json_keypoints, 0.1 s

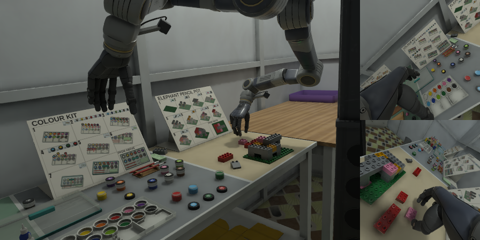R 354 -388 62, -1 1 -100, 26 96 0, 44, tips 15 17 124, 24 77 125, 6 76 125, -10 41 66, -21 39 60. L 363 399 331, 0 0 -100, -95 30 0, 96, tips 15 12 123, 21 -106 124, 4 -106 125, -13 -107 122, -28 -104 102. Base. Camera -95 856 422, 53 -82 -21, -85 -52 -9
{"right": {"points": [354.3, -388.6, 182.1, 345.2, -418.7, 62.0, 362.0, -357.0, 62.3], "thumb": [15.3, 17.3, 124.0], "index": [23.9, 76.9, 125.0], "middle": [6.4, 75.8, 124.7], "ring": [-9.9, 40.6, 66.3], "little": [-21.2, 38.7, 59.9]}, "left": {"points": [363.3, 398.8, 450.6, 307.6, 415.9, 330.7, 418.4, 381.5, 330.5], "thumb": [15.1, 12.0, 123.1], "index": [21.1, -105.7, 124.2], "middle": [4.0, -106.2, 125.3], "ring": [-12.5, -106.9, 121.5], "little": [-28.1, -104.4, 102.2]}, "base": [0.0, 0.0, 0.000]}

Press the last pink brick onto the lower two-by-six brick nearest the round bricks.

{"right": {"points": [353.2, -388.4, 171.4, 344.9, -419.6, 51.4, 361.7, -357.5, 51.3], "thumb": [15.4, 17.2, 124.0], "index": [23.4, 77.3, 125.0], "middle": [6.4, 75.5, 124.7], "little": [-20.9, 38.6, 59.9]}, "left": {"points": [363.0, 399.0, 450.5, 307.4, 416.0, 330.6, 418.1, 381.6, 330.4], "thumb": [15.0, 12.0, 123.1]}, "base": [0.1, 0.1, 0.000]}
